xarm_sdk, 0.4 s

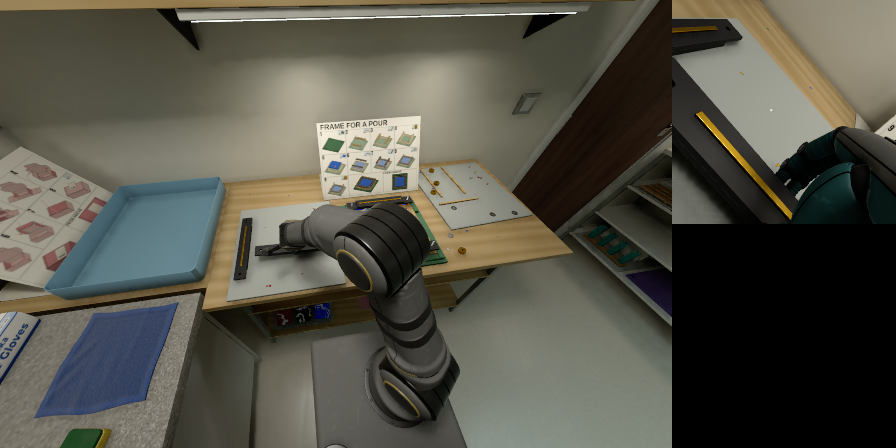R 466 215 46, 0 0 -100, 100 3 0, 32, tips 14 16 104, 18 60 105, 3 61 105. Base. Head -9 49. Camera 17 148 653, 65 -10 -75, -15 -99 0
arm.set_servo_cartesian([466.3, 214.6, 46.4, -180.0, 0.0, 91.6])
arm.set_gripper_position(333)
arm.move_thumb(13.8, 16.3, 104.1)
arm.move_index(17.6, 60.3, 104.5)
arm.move_middle(3.3, 60.8, 105.2)
base.move(0.0, 0.0, 0.0)
head.move(-8.6, 48.7)

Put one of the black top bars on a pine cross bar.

arm.set_servo_cartesian([468.1, 198.1, 115.8, -180.0, 0.0, 85.3])
arm.set_gripper_position(175)
arm.move_thumb(14.7, 27.6, 102.2)
arm.move_index(17.4, 53.3, 103.1)
arm.move_middle(3.3, 58.6, 104.5)
base.move(0.0, 0.1, 0.0)
head.move(-8.5, 48.6)
